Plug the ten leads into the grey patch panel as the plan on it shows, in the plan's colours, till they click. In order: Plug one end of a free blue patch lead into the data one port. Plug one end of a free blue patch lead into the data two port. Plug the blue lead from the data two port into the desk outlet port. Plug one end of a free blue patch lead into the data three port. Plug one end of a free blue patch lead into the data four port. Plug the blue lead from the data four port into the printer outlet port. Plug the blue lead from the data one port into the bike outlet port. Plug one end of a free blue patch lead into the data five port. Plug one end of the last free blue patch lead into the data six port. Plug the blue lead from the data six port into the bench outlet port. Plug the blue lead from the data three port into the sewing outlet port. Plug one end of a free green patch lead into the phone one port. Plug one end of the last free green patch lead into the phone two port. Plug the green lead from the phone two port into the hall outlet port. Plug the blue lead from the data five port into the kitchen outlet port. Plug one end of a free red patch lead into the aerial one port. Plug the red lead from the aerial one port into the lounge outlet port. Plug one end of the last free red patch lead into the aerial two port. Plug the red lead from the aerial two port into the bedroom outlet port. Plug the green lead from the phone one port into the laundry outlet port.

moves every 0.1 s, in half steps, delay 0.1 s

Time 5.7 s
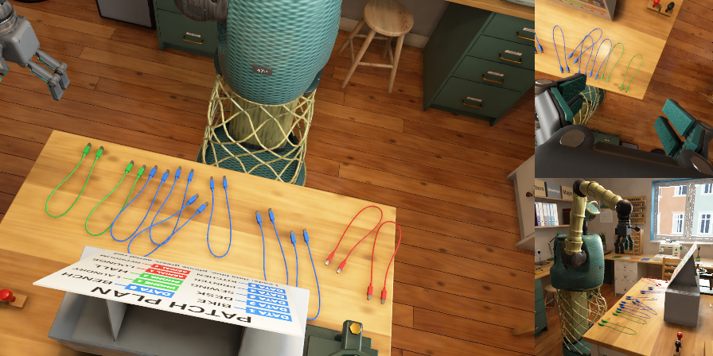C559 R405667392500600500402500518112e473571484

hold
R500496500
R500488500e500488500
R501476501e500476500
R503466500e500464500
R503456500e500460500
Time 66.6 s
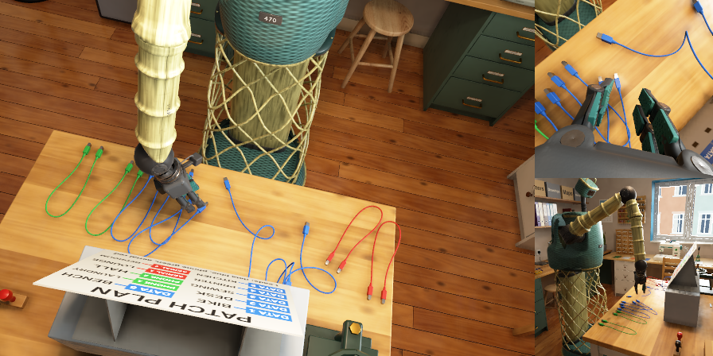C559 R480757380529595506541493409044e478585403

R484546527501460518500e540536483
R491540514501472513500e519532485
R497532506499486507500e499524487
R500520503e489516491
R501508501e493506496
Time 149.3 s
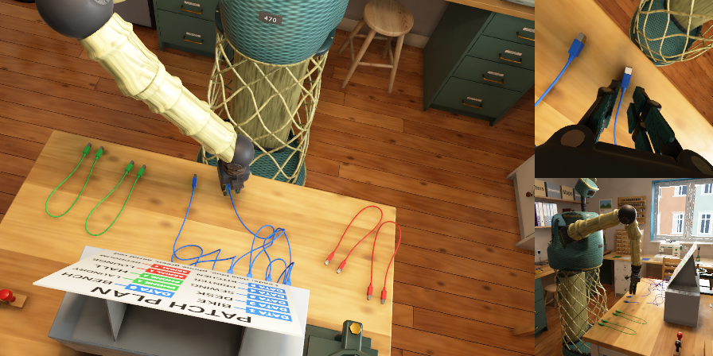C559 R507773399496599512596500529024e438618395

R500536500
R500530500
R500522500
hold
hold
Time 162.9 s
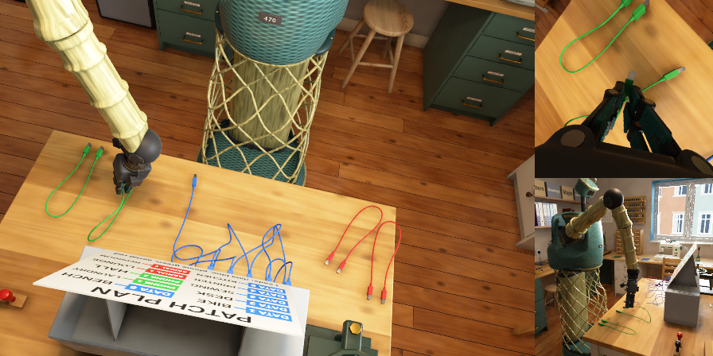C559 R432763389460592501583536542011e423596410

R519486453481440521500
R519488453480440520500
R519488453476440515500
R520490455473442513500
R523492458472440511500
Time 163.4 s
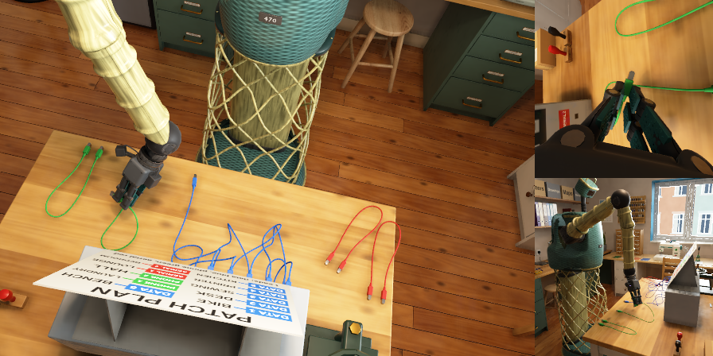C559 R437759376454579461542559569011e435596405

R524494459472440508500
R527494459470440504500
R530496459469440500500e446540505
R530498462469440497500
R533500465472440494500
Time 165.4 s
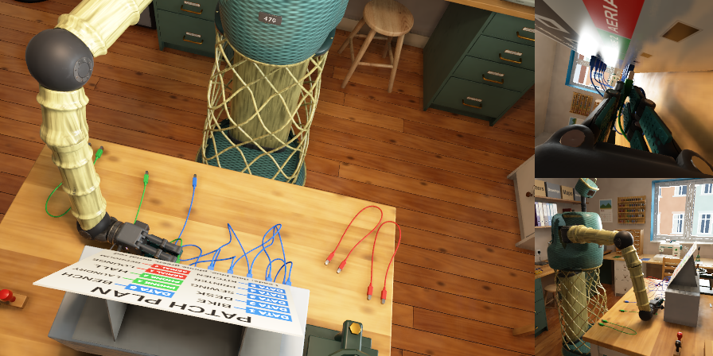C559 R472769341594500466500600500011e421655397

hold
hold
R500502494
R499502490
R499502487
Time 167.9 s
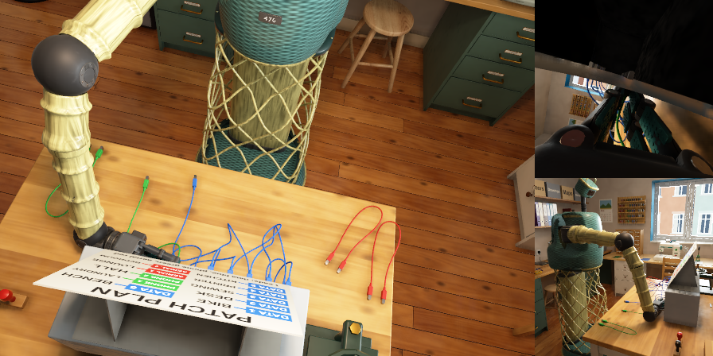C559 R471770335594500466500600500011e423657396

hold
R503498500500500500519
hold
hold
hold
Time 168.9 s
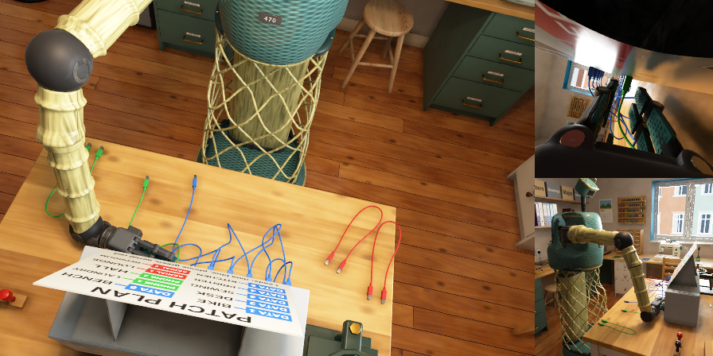C559 R466770338592503461497600501030e421655398

R460460525505540520500
R467450527510546521500
R467450535514552523500
R461462546517554523500
R454476553518556521500e483418531
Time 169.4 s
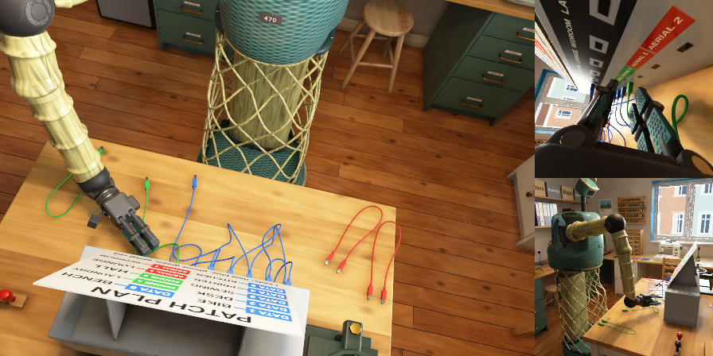C559 R454759346564523427481597515030e408630406

R454490553521556519500
R456498552522556517500
R456500549524556516500
R454500551527558513500e537456492
R456502549527558510500e545458486
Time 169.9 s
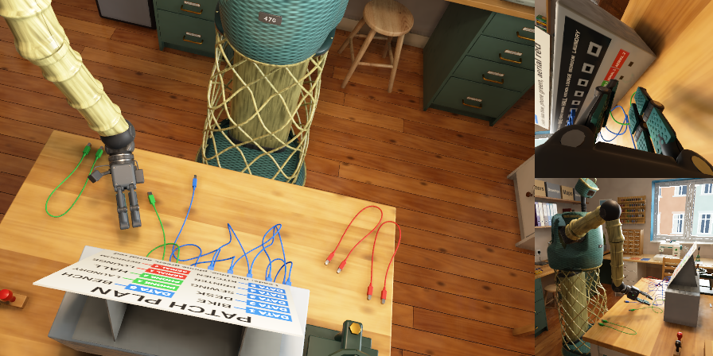C559 R442757361516547413482588545030e407613412

R459502549527558507500e548460486
R457502548528558503500e548460489
R456502549530560502500e550458491
R456502549530560499514e545458495
R459502549528560495500e541458499
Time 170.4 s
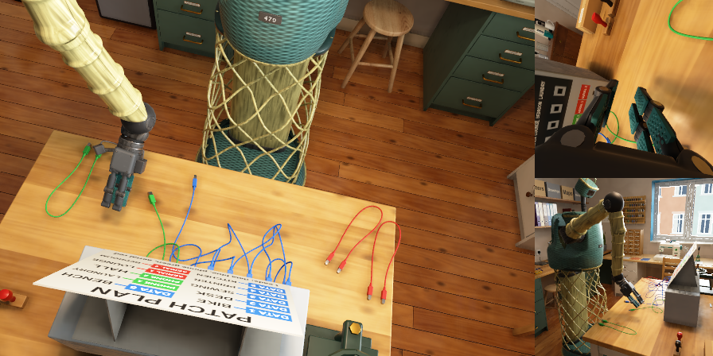C559 R430757376472568433510572569030e417602410

R459500546527560493500
R459502546527558490500
R457502548526558486500
R457502551523560483500
R457502551521560482500
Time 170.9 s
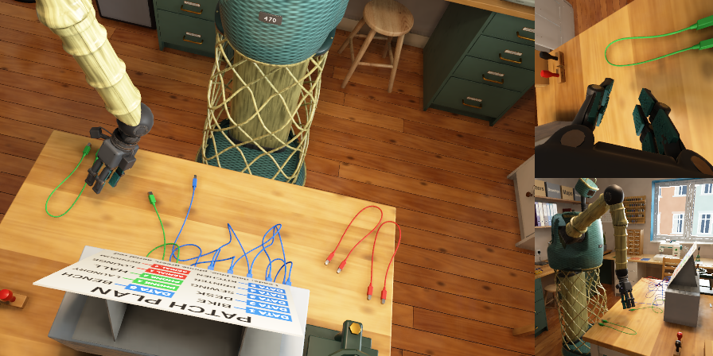C559 R418758391454585473555551567044e424592412

R457502551520560480500
R459502549516558479500
R457502548511556477500e477486520
R454504551510554476500e442494535
R451506553509554475500e412500553
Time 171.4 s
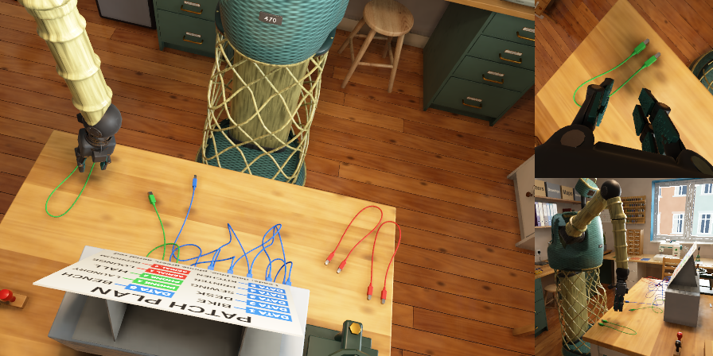C559 R408758405468595508590527533044e424585416

R451510556506554475500e385510571
R451512556503552475500e372516587
R457516553502546479500e378526590
R469526542500538483500e393536580
R481530527499528487500e422540557
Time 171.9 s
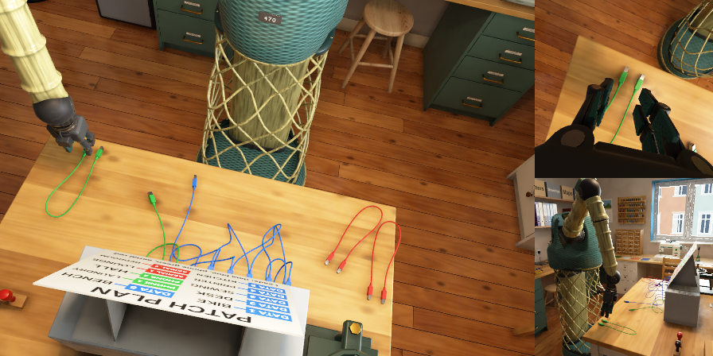C559 R396762420497598519599505489044e395588435

R491528514500516492500e456532527
R499522504500506497500e484522501
Re499510493
R501502499
R500498500
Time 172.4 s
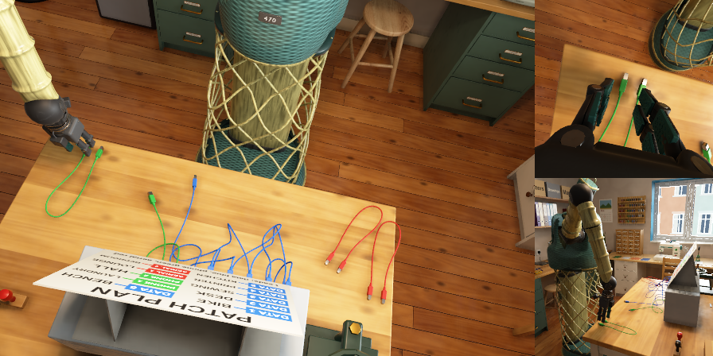C559 R394768423504598519598500478044e384595442

hold
R500506500500500500480
R497524497
R496540496500498500500
R497546497
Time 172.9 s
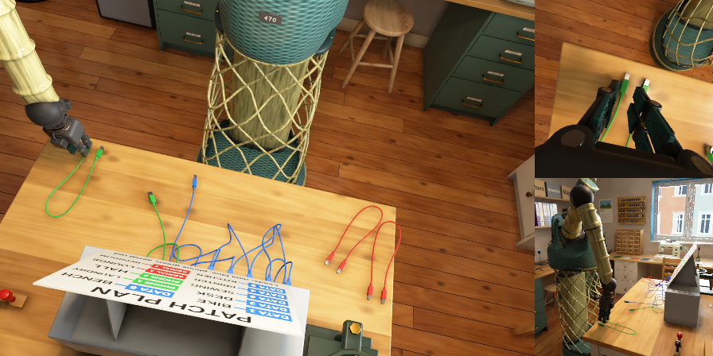C559 R393771423504598519598500478024e384597441

R500540500
R501528501
R501516501
hold
hold
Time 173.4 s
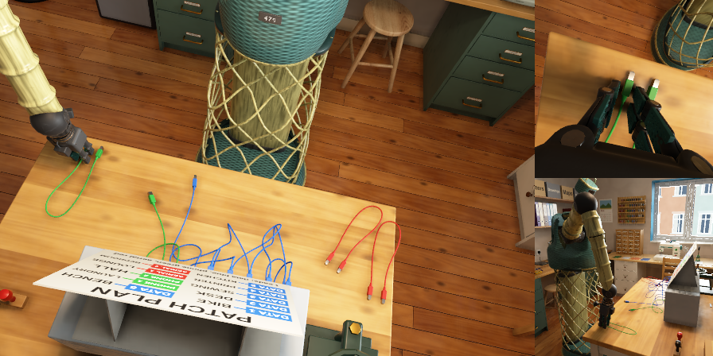C559 R393779422504598519598500479024e383605436

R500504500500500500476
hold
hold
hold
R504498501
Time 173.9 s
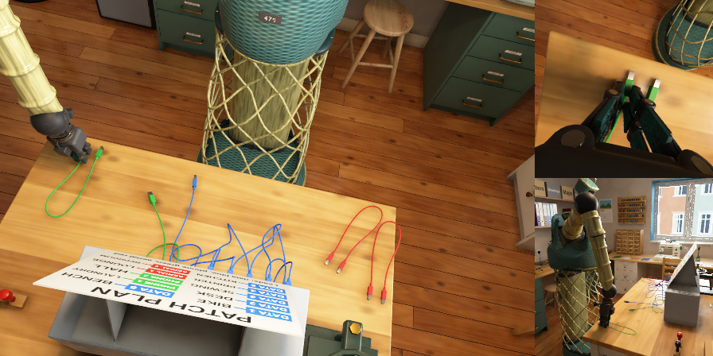C559 R393779422504598519598500479011e384605436

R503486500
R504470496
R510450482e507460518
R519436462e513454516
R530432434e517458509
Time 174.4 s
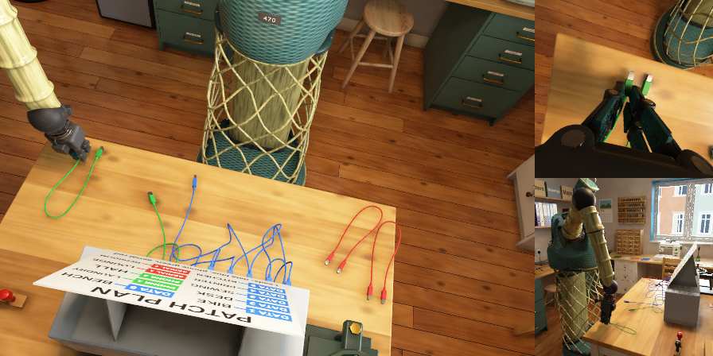C559 R394772419504598518598500479011e384600438

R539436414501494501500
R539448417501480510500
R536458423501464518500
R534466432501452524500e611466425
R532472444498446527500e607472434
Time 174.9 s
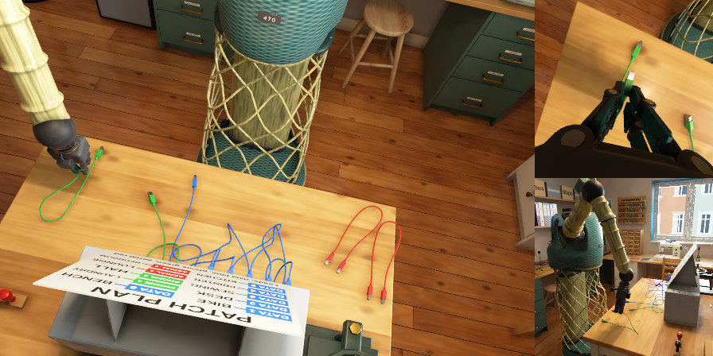C559 R403757399492598519600509498012e398589431

R527476451494444528500e591476450
R523480452491444528500e581482460
R524484451488444525500e602482456
R527484454487444524500e614482453
R530486459486446523500e577490470
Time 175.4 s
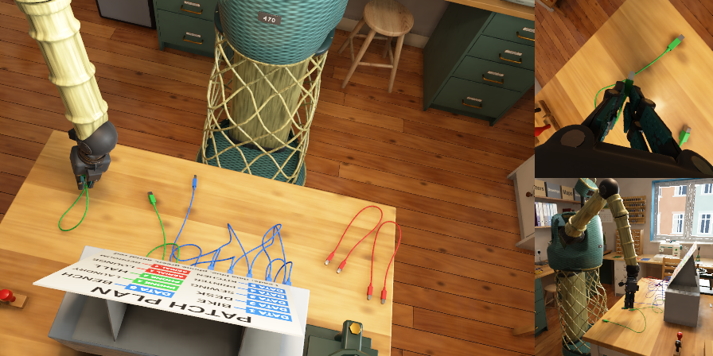C559 R410752385462592500582534545011e423583418

R530488462483450520500e511504492
R526494463481448518500e470514504
R524494459477446517500e453522507
R531496458474444514500
R537496461474444511500
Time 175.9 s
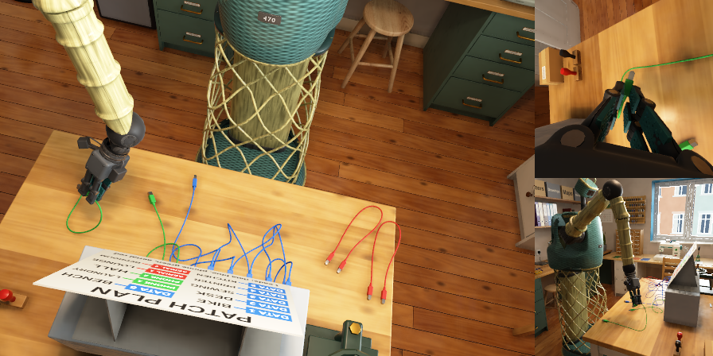C559 R418749374454581464545556570011e428584414

R537498464473444510500
R536500465470442507500
R536504465469442503500
R537506469470444501500
R540508472470442498500
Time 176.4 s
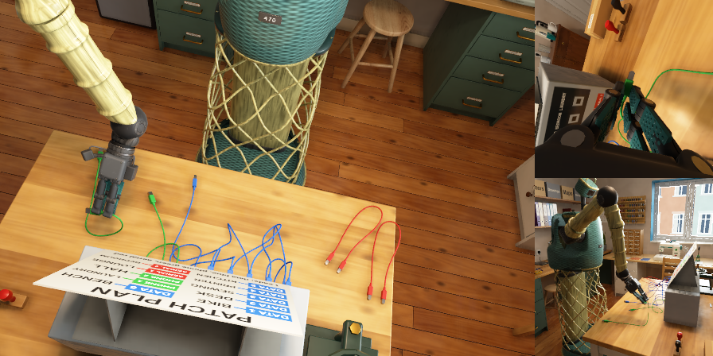C559 R428749364478565427503575566011e412595417

R541512473472442494500e421566528
R540516478472444491500e422570529
R540518481472442488500e426576531
R541522482475442486500
R541526485476444484500
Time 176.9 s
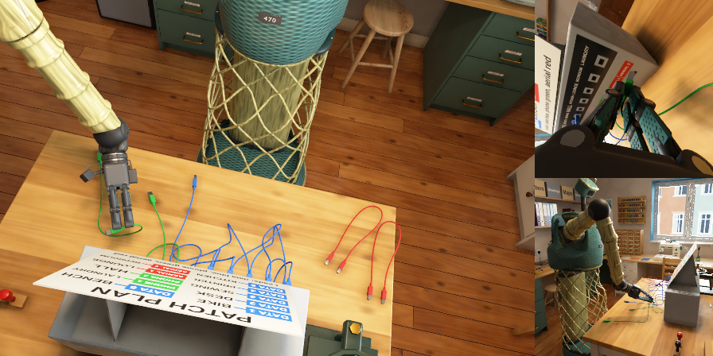C559 R440753357524543413480590539011e393612423

R540528489478444483500e466582505
R541532490479442479500e493578484
R541536490482442479500
R541538488483444477500
R538538479487446476500
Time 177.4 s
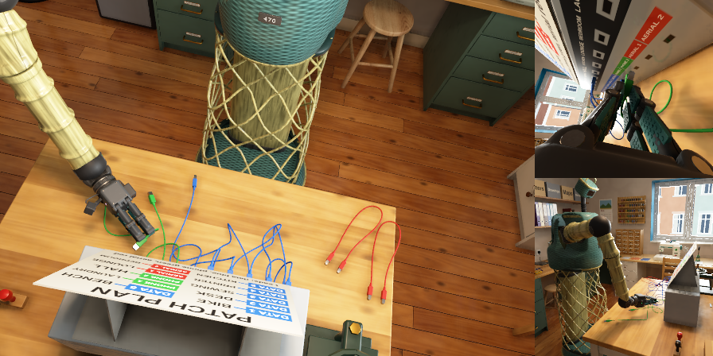C559 R453761353572519433483598510011e389633421

R534538472492450477500
R524530465495460480500
R516520462496470484500
R509510466497484491500
R504506473
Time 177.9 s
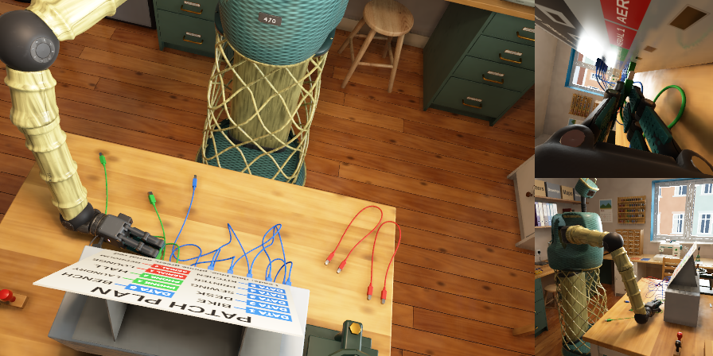C559 R460769345594500466500600500011e403655408

R502502487
R501500496500500500500
hold
R500500500
hold
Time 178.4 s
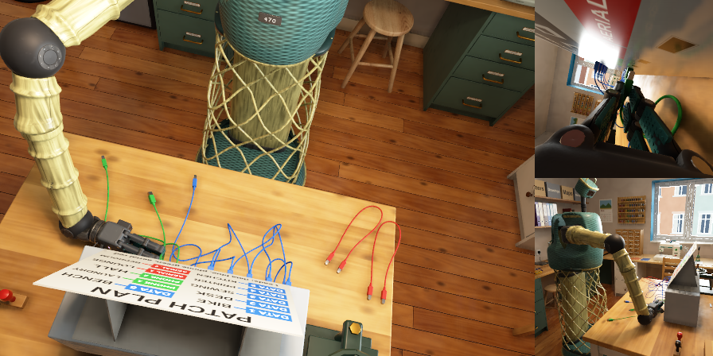C559 R460770342594500466500600500011e405658406

hold
hold
hold
hold
hold
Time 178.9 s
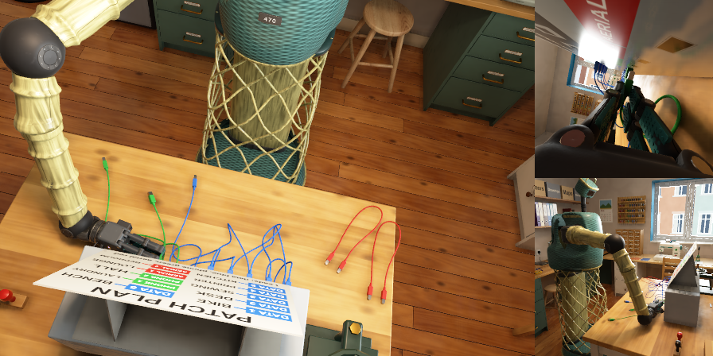C559 R460770342594500466500600500011e405658406

hold
hold
hold
hold
hold
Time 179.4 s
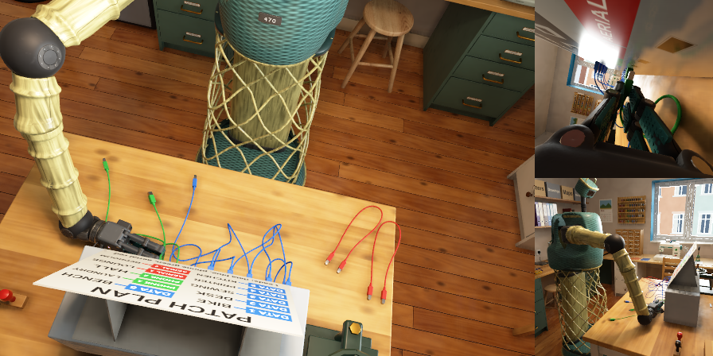C559 R460770342594500466500600500011e405658406

hold
R500500494
R499502490
R499502490
R499500490
R499498487
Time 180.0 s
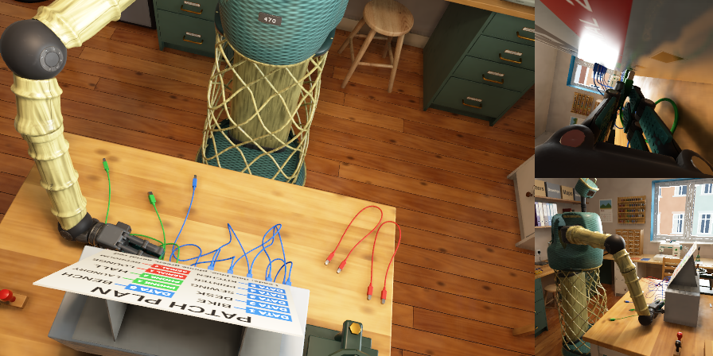C559 R459770340594500466500600500011e406659406

R500498489
R497500491
R499500496
hold
hold
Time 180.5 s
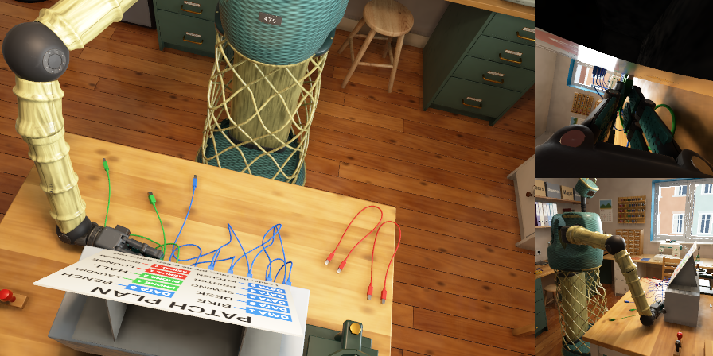C559 R459770338594500466500600500011e407659406

R497498491
R499498484
R497500480
R497500480
hold
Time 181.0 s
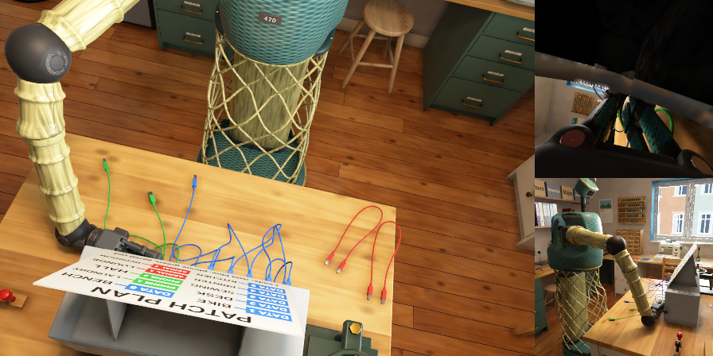C559 R459770337595500467500600500011e407660405

hold
R500498494e490492507
R500498500
R501498501
hold
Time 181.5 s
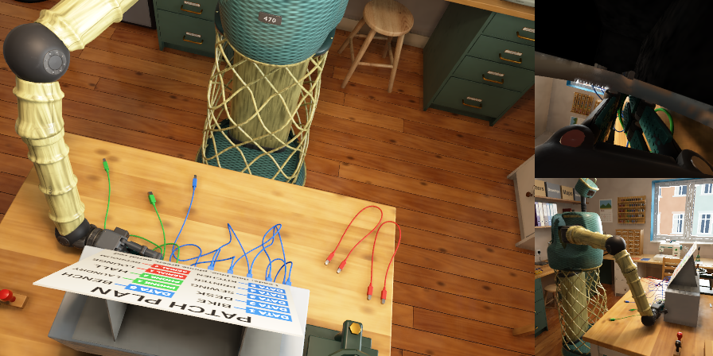C559 R459770337594500467500600500011e407660405

R503498500500502500500
hold
R500500500500500500519
hold
R501500501
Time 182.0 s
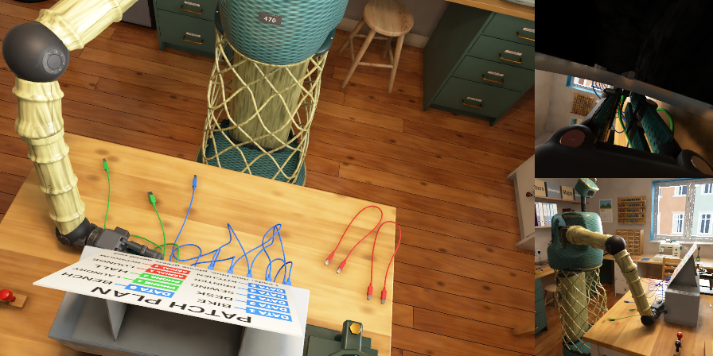C559 R459770337594500466500600500025e406660406

hold
R499498501
R489498506
R476500513500504503500
R462498521501518510500
